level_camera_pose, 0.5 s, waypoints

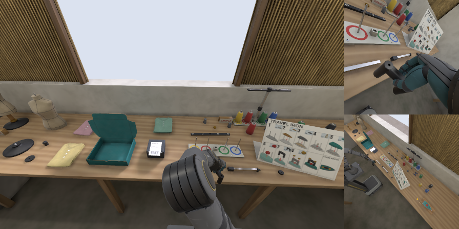R 241 660 385, 0 100 0, 91 0 42, 15, tips 13 26 104, 16 54 105, 4 54 104. Base. Camera 1575, 0 59 81, 100 0 0
R560665346500600500591500542015t500500500i500500500m500500500 B500500500

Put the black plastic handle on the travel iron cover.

R560665346500600500591500542000t503526488i500483493m500492497 B500478500
